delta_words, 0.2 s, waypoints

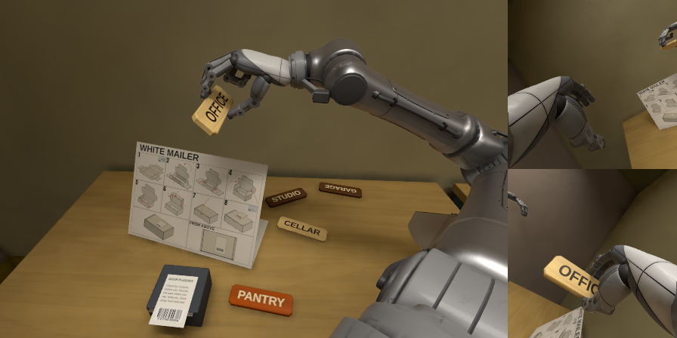R -66 186 483, -68 72 9, -72 -69 10, 46, tips 13 19 134, 26 81 135, 7 82 135, -11 46 60. L -558 187 40, -2 73 69, 3 69 -72, 75, tips 11 -6 134, 25 -96 135, 7 -96 135, -11 -97 131. Base. Head -42 36. Camera 654, 0 59 81, 100 0 0

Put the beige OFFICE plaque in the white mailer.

R right 1 away 1 tipaway 0 close 15t500523495i498488498m499489497r500500500 L right 1 away 1 tipaway 0 open 1t500500500i500500500m500500500r500500500 B499497476
